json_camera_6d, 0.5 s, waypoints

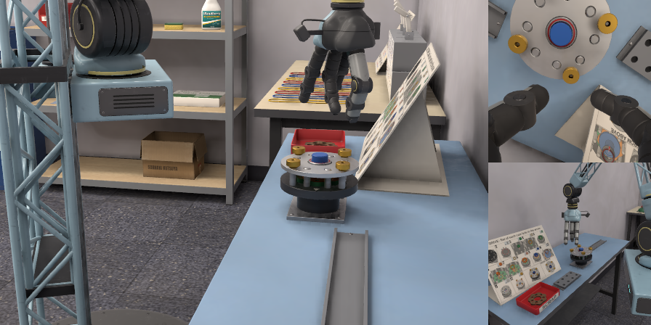R 184 -104 1171, 1 96 28, -32 -26 91, 42, tips 0 -33 175, 30 111 168, 0 32 177, -30 111 168. Camera 426, 0 -96 -28
{"arm": {"position": [0.184, -0.104, 1.171], "rotation": [-0.947, 0.094, -0.308, -0.322, -0.262, 0.910], "gripper": 0.042, "thumb": [0.000, -0.033, 0.175], "index": [0.030, 0.111, 0.168], "middle": [0.000, 0.032, 0.177], "ring": [-0.030, 0.111, 0.168]}}

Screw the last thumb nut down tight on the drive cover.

{"arm": {"position": [0.126, -0.124, 1.131], "rotation": [-0.942, 0.094, -0.321, -0.334, -0.266, 0.904], "gripper": 0.080, "thumb": [0.000, -0.052, 0.176], "index": [0.030, 0.124, 0.158], "middle": [0.000, 0.050, 0.178], "ring": [-0.030, 0.124, 0.157]}}
